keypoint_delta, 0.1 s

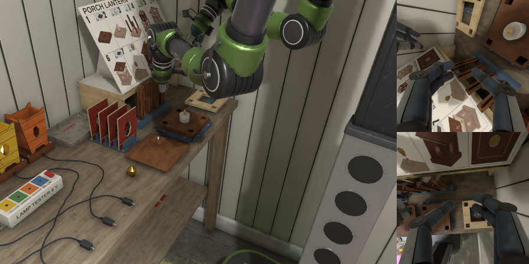R -14 438 1220, -38 91 18, 44 0 90, 32, tips 0 -25 145, 12 24 147, -12 24 147. L -77 488 1072, 7 61 79, -17 79 -59, 32, tips 0 25 146, 12 -24 147, -12 -24 147. Base. Camera 668, 3 55 84, 100 -6 0

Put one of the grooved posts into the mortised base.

R500500500498500496502500504t500500500i500500500m500500500 L483491508508503494524515487t500500500i500500500m500500500 B500500500
